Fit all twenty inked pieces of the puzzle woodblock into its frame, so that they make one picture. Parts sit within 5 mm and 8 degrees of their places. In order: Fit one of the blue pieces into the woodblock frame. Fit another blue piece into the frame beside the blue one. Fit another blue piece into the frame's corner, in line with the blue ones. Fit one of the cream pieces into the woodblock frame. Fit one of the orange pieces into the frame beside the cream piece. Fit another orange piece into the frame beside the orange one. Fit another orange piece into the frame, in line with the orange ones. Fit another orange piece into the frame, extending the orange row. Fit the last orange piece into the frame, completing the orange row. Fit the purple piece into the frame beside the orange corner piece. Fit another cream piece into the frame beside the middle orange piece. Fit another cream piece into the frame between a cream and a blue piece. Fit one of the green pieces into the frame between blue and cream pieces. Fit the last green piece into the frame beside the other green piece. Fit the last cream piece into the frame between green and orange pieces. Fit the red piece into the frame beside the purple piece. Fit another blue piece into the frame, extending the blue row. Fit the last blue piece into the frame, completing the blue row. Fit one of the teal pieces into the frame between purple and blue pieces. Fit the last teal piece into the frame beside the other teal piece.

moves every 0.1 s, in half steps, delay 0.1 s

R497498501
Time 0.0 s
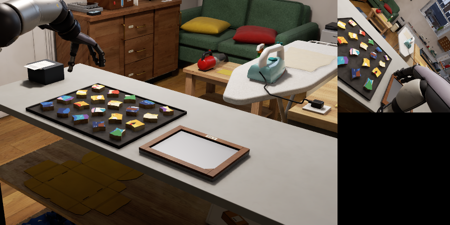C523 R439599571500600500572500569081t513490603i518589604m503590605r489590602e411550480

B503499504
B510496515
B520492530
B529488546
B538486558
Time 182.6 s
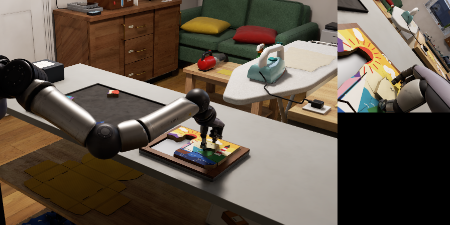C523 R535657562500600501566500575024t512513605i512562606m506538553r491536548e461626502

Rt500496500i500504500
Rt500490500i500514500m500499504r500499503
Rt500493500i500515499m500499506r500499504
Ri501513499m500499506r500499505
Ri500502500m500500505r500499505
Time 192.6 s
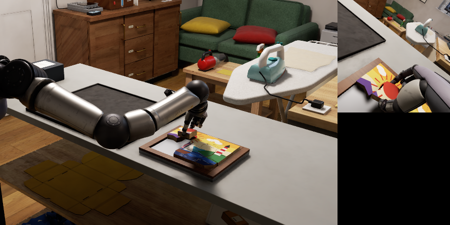C523 R519653579470595509553508585023t513514604i513560605m506537553r491536547e465621506

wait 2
R497502503499502497500t502512498
R496504505497504497500
R496508505
R497508503499504497500
R496506505
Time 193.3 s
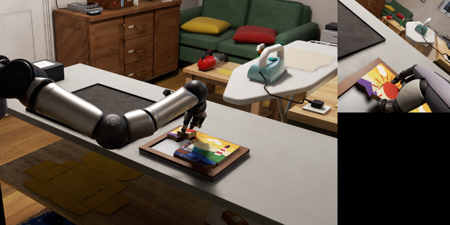C523 R518654579472595509554508584023t514514604i513560605m506537553r491536547e465621506

R497504507e498508504
R498504505502500501500
R498504504504500502500
R499506497511500505500
R500506496516500507500
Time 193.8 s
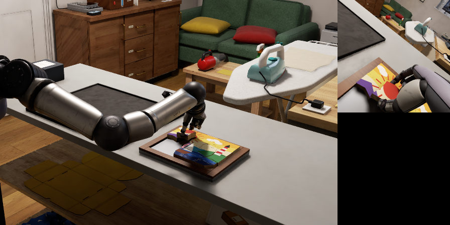C523 R518656580472595510555507583023t514513604i513560605m506537553r491536547e464623506

R500510496518500508500
R499510497516500507500
R498508499
R497504501506500501500t501511498i501490498
Rt502512498i501489498
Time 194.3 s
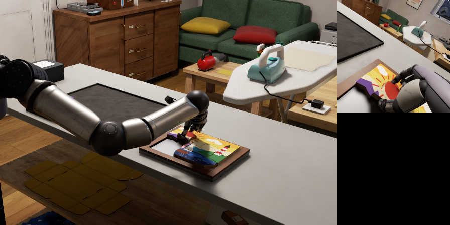C523 R519657579467592521555501584023t513513604i513560605m506537553r491536547e463626506

hold
hold
R497494503
R497488503
R497482503
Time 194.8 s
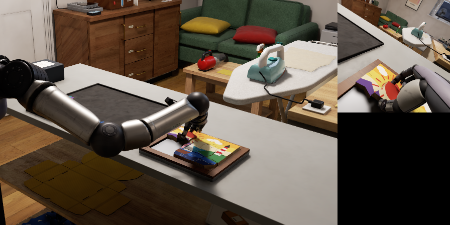C523 R519657579468592522555499584023t513514604i513560605m506537553r491536547e462627506

R497478501498500499500t501511499i501491498
R497482501493498492500t499507500i500494499
R495488502486498487500t499506499i500495499m500500501r500500501
R494494504482496481500t499506499m500500502r500500502
R494494504480496480500
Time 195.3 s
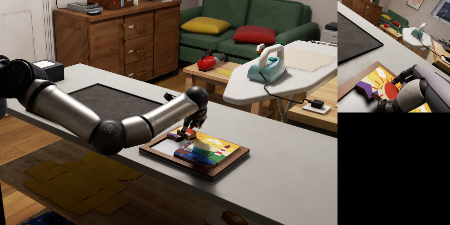C523 R518654580470594518554501584023t513513605i512560605m506537553r491536547e463625505

R496494505479496479500m500500502
R496494505479498479500
R494496504479498479500
R494496504480496480500
R495496502487496485500
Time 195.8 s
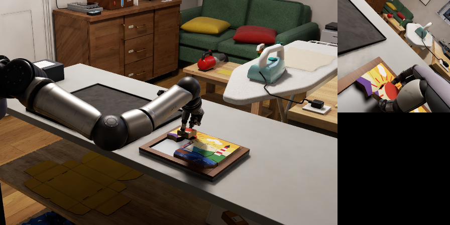C523 R518653580484599503553506585023t513513604i512561605m506537556r491536549e464621504

hold
hold
hold
hold
R498504499505498504500
R499508497507498508500
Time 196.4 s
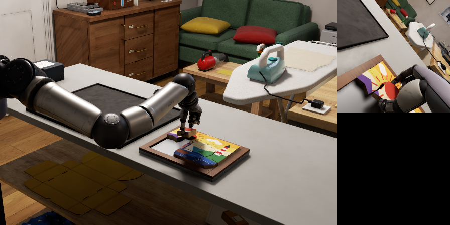C523 R518653580490600497552507585023t513513604i512561605m506537556r491536549e464620504

R499510497
R500510500503498503500
R498506505
R496504509
R495504506502500501500
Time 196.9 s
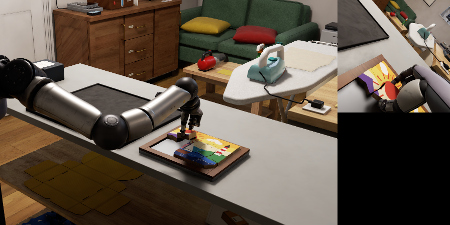C523 R518655580487599500550506586023t513513604i512561605m506537556r491536549e464621504

R497504503504500502500
R499504497511500505500
R501504494517500506500
R501506494519500506500
R501506494517500506500
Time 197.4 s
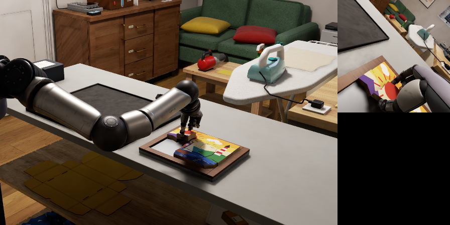C523 R518656580485599505550503587023t513513604i512561605m506537556r491536549e463622504

R501506498511500505500
R500502500
Rt499506499r500499501
hold
hold
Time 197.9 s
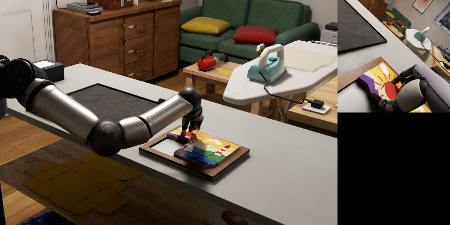C523 R518657580482597513550498587023t513513604i512561605m506537556r491536549e462625503

Rt500503500i501497500
Rt501500500i500499500r500501499
Rt501498500i500501500
Rt501497500i500503500
Rt500496500i500504500
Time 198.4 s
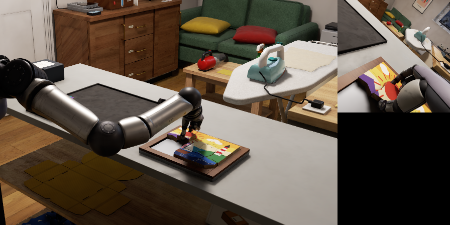C523 R518657580482597513550498587025t513512604i512562605m506537556r491536549e462625503

Rt500493500i500510500m500500502r500499502
Rt500495500i500509500m500499504r500499504
Rm500500504r500498505
Rm500500504
Rr500499502
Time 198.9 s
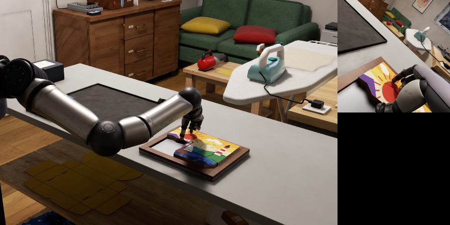C523 R518657580482597513550498587036t513506604i512572605m506537559r491534553e462625503

R497490501r500500501
R497476501m500500501r500500501
R483462510499504497500
R459456523498510495500e493502490
R426458537493520490500e488506484
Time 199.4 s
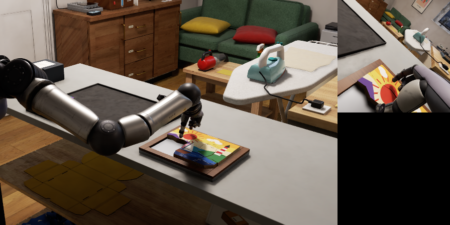C523 R517653580482598513551498586037t513505604i512573605m506537562r491534555e462624503

R396466550490528489500e488504482
R374474557487538485500e497492488
R358484562483546484500e513478506
R348490561481552483500
R344494559480554482500
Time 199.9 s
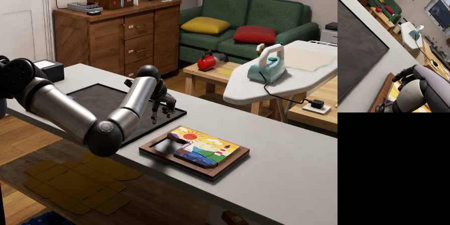C523 R494648591495600506570500571037t513505604i512573605m506537562r491534555e461623500

R347500552481554485500
R359504542480552487500
R370510532481548489500
R380512527482540492500e509342681
R389516523484534493500e487384672
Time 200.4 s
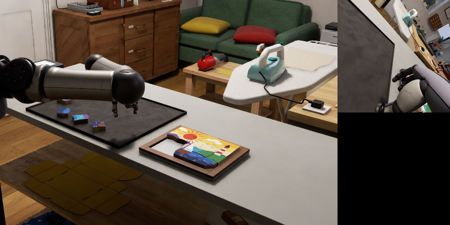C523 R464649600505599491591499541037t513505604i512573605m506537562r491534555e474597523

R401518521486528496500e472426652
R414520516490522498500
R431524513494516499500
R448526508496512500500
R467526505497508501500
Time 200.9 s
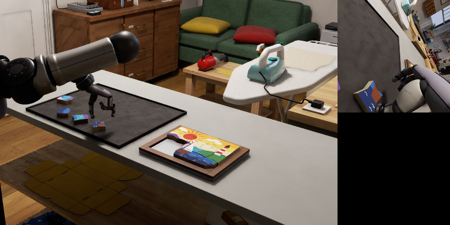C523 R446653603506598481597499525037t513505604i512573605m506537562r491534555e469580554

R481522503
hold
hold
R498500499
hold
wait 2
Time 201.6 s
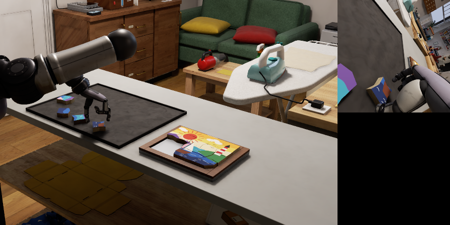C523 R443657604505598480598500522037t513505604i512573605m506537562r491534555e466580561

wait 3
R498510499t500506500i501495500
R499520497
R499526497
R498524499t500505500i500495500
R498516499i500495500
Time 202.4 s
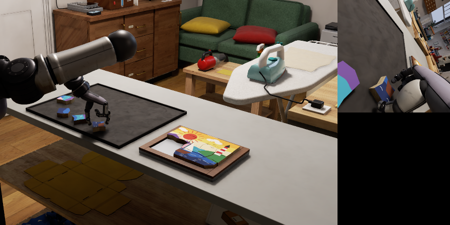C523 R443660603504598480598500522029t513511604i513568605m506537562r491534555e466581561

Rt500504500i500495500
Rt500504500i500495500
Rt500504500i500495500
Rt499500500i500499500
Rt500505500i500495499
Rt501509499i501491498m500500497r500500498
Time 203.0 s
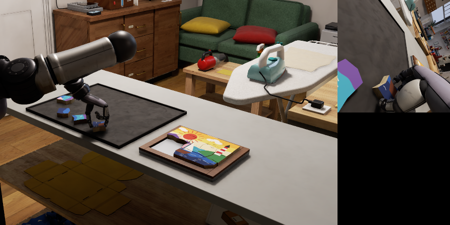C523 R443662603505598480598500522023t513514604i513562606m506537562r491534555e466581562

Rt501512498i501489498
Rt501511498r500500497
R499496502t501512498i501488498m500500497
R497484501r500500498
R501468498499500502500m500500497r500500498
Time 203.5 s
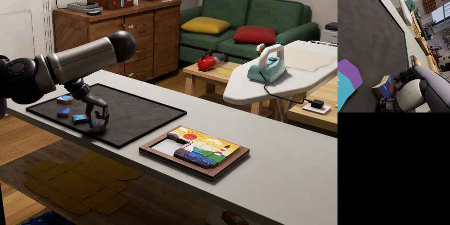C523 R443662603504598480598500522021t513516604i513561605m506537559r491534552e466581562

R513448490498498505500e518492449
R534438478496492514500m500500498r500500498
R565440457491484525500
R592450436488476532500m500500498r500501498
R611464423488466532500
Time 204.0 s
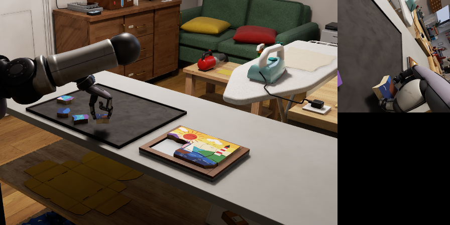C523 R448652600499598478596507526021t513516604i513561606m506537555r491534550e471581549

R619476415488458527500
R620488413492452518500e467672334
R621496412494450508500t500512498m500501499r500501499
R619500411499452497500
R614504413505454489500
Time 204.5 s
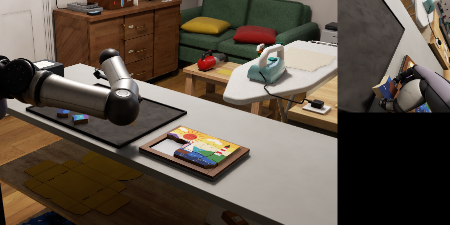C523 R472647583488595470582527551021t513516604i513561606m506537553r491535548e470611511

R603506421509458484500
R594510428515464481500
R581512437518470480500e429556444
R569516443518476480500e431550454
R555518455516480483500e442542468
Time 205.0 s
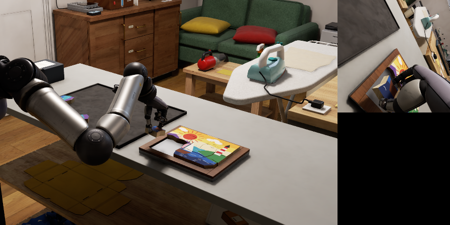C523 R494648567505597476565514574021t512516604i513561606m506538553r491536547e454628493

R544522465515484485500e451530473
R528526477511490490500e465516480
R516524488507494494500e478504481
R506516496e492496490
R500508500
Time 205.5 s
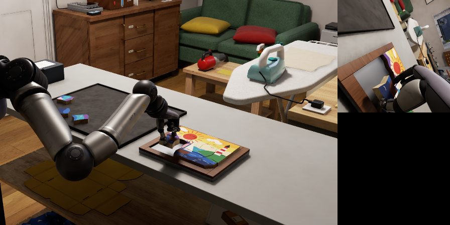C523 R504653560517598488558500582021t512516604i513561606m506538553r491536547e444634488

hold
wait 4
R498498504
hold
hold
hold
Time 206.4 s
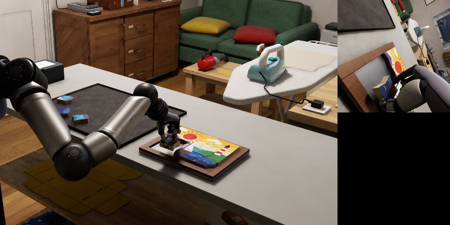C523 R504654560517598488557500582021t512516604i513561606m506538553r491536547e444633487

hold
R498500504
R497500503502498501500
R497504503
R497506501
R499508502
R500508500e501490494
R500508500e500484489
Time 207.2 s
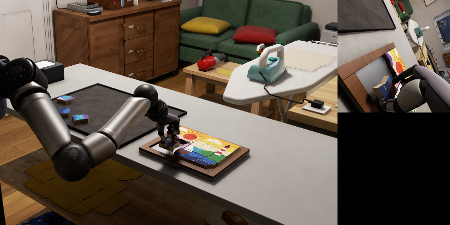C523 R504655560517598489556500583021t512516604i513561606m506538553r491536547e444633487

R501510498e501482487
R503510499e500488491
R502512501e500494496
R498512499e496494494
R496510498e496490489
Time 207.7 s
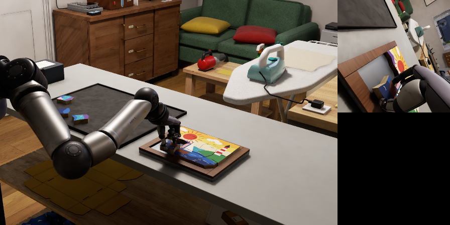C523 R504658560516598489557500582021t512516604i513561606m506538553r491536547e444631485

R497508497e497486488
R496506498e500484489
Re501486492
hold
hold
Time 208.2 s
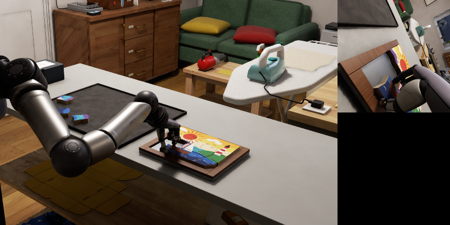C523 R504660559517598489557500582021t512516604i513561606m506538553r491536547e443628483

hold
Rt501507499i501493499
Rt500501500i500499500
Rt500499500i500501500
Rt500497500i500502500
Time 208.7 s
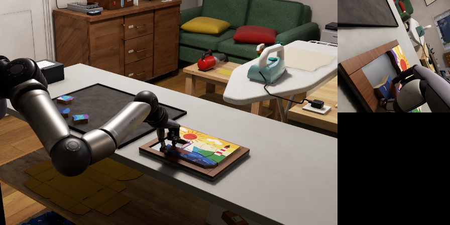C523 R504660559516598489556500583022t512516604i512562606m506538553r491536547e444628483

Rt500496500i500503500
Rt500492500i500508500m500499502r500499502
Rt501484500i500514500m500499505r500499504
Rt501483499i500511499m500498506r500499505
Rt501486499m500499506r500499505
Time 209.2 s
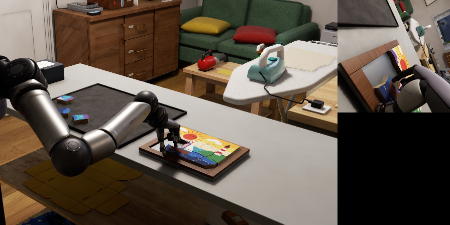C523 R504660559516598489556500583039t512504605i512574606m506537556r491534550e444628483

Rt500498500m500500504r500499504
R499492502t500504500m500501503
R498476504t500506500
R490464517500502500500t500504500
R477458542502506501500
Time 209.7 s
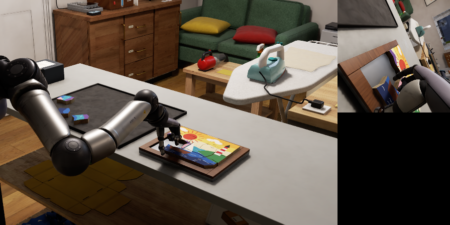C523 R504658559516598489556500583044t512501604i512577605m506537562r491533555e444627483

R459464572502510501500
R442468601503514503500
R427474619503518503500e575474567
R412480627504524506500e585460584
R403484628505526504500e589442604
